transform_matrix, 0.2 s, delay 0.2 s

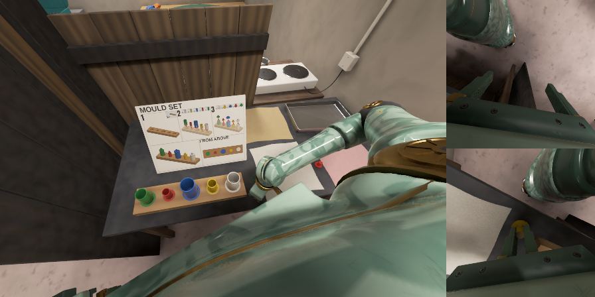R 220 -249 25, 0 0 -100, -38 93 0, 14. L 171 327 65, 0 0 -100, 1 100 0, 110. Base. Head -28 55. Camera 114 -33 627, 50 -26 -82, -46 -89 0
right matrix: -0.926 -0.377 0.000 0.220 -0.377 0.926 0.005 -0.249 -0.002 0.004 -1.000 0.025; gripper: 0.014
left matrix: -1.000 0.008 0.000 0.171 0.008 1.000 -0.004 0.327 0.000 -0.004 -1.000 0.065; gripper: 0.110
base: 0.000 0.000 0.000
head: -0.483 0.964

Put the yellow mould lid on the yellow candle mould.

right matrix: -0.927 -0.376 -0.001 0.223 -0.376 0.927 0.010 -0.249 -0.003 0.009 -1.000 0.068; gripper: 0.000
left matrix: -1.000 0.008 -0.001 0.171 0.008 1.000 -0.004 0.327 0.001 -0.004 -1.000 0.065
